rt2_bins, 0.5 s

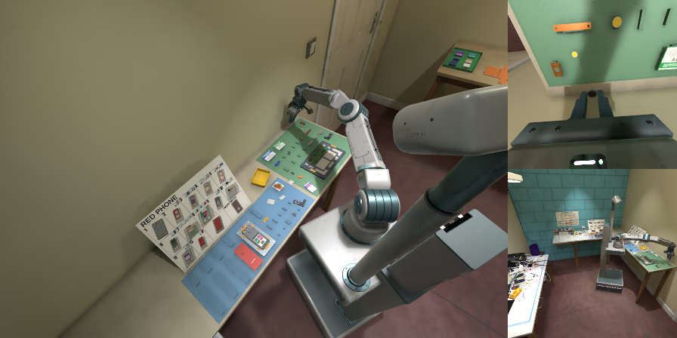R 788 -133 66, 22 10 -97, -40 92 0, 19. Base. Camera -122 480 985, 58 -21 -79, -43 -90 -8

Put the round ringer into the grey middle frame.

0 54 204 131 128 128 128 214 128 128 128
